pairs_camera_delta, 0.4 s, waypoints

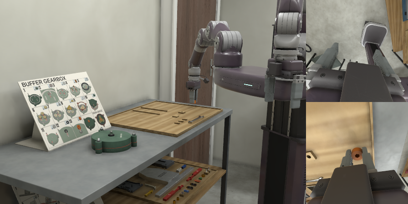R 244 -7 2180, -1 98 20, 50 -16 85, 28. L 384 -4 1077, -1 98 20, -42 -19 89, 94. Base. Camera 483, 1 -98 -20

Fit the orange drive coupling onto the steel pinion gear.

R: position x=-80 y=+12 z=-138 rotation rx=+0.0 ry=+2.0 rz=+0.3 grip=-27 | L: position x=+0 y=+0 z=+0 rotation rx=+0.1 ry=+0.0 rz=+0.0 | base forward=+0 left=+0 turn_left=+0.0
